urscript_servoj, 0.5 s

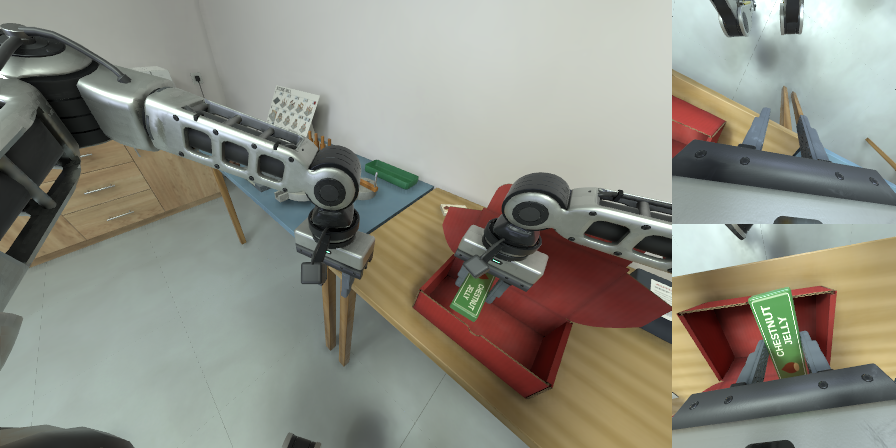R joints 85 46 -91 108 82 -87 92, 433 -184 884, 5 -4 -100, 49 87 -1, 44. L joints 110 29 -112 118 101 -72 69, 352 79 922, 0 0 -100, 26 96 0, 38. Torso joints 377. Base. Camera 123 20 1260, 74 18 -64, 24 -97 0
servoj([1.4842, 0.8001, -1.5912, 1.8821, 1.4269, -1.5194, 1.6000]) # right
rq_move(152) # right
servoj([1.9211, 0.5050, -1.9468, 2.0623, 1.7595, -1.2603, 1.2021]) # left
rq_move(166) # left
set_torso([0.377])
set_base([0.000, 0.000, 0.0000])

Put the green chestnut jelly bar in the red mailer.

servoj([1.4790, 0.7806, -1.6201, 1.7532, 1.4182, -1.4724, 1.5842]) # right
rq_move(175) # right
servoj([1.9203, 0.5053, -1.9469, 2.0619, 1.7596, -1.2599, 1.2013]) # left
set_base([0.000, 0.000, 0.0001])
